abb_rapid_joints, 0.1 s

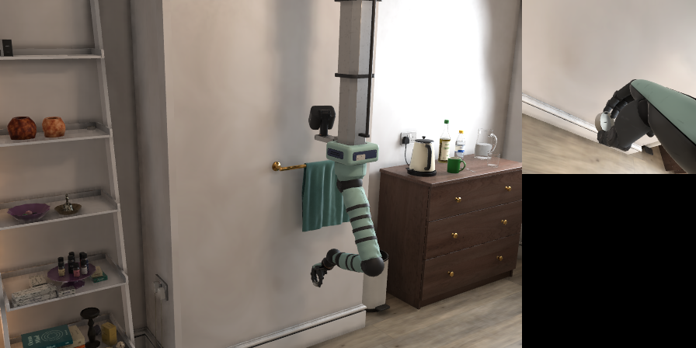R joints 8 -40 122 0 -39 0, 238 -21 469, 10 -1 -99, 98 -15 10, 31, tips 14 23 124, 22 69 125, 5 69 125, -12 43 56, -28 40 51. Torso joints 15. Base. Camera -1804 1590 1703, 82 -51 -25, -53 -85 1
MoveAbsJ [8.4,-39.6,121.6,0.2,-39.1,0.3], vmax, fine, tool0;
g_MoveTo 31.3;
Set_thumb [14.5,22.7,124.3];
Set_index [22.5,69.1,125.4];
Set_middle [5.0,68.7,125.0];
Set_ring [-11.8,42.6,55.8];
Set_little [-27.8,40.5,50.7];
Set_torso [14.6];
Set_base [0.0,0.0,0.0];

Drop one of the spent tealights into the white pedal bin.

MoveAbsJ [7.1,-39.7,121.6,1.2,-39.1,0.6], vmax, fine, tool0;
g_MoveTo 16.6;
Set_thumb [15.6,34.6,122.1];
Set_index [21.5,61.5,123.7];
Set_middle [5.0,64.4,123.8];
Set_ring [-11.6,42.3,56.1];
Set_little [-27.5,40.1,50.9];
Set_base [1.7,-63.2,0.0];
